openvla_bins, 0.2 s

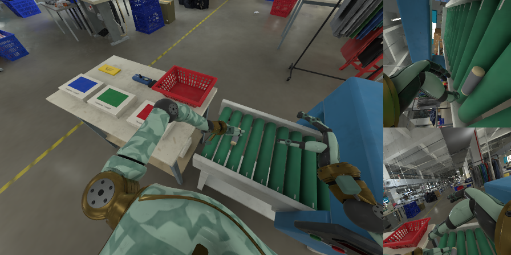R 275 2 353, -61 -46 65, 68 -73 12, 81, tips 13 -10 103, 18 89 104, 3 90 105. L 218 21 657, 39 -1 92, -91 -15 38, 40, tips 13 -13 105, 18 -66 105, 3 -66 106. Camera 1436, 0 -55 -84

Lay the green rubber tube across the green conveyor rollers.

128 128 128 128 128 128 255 128 128 128 128 128 128 128 128 128 107 118 111 112 133 104 128 128 128 128 128 128 128 128 128 128
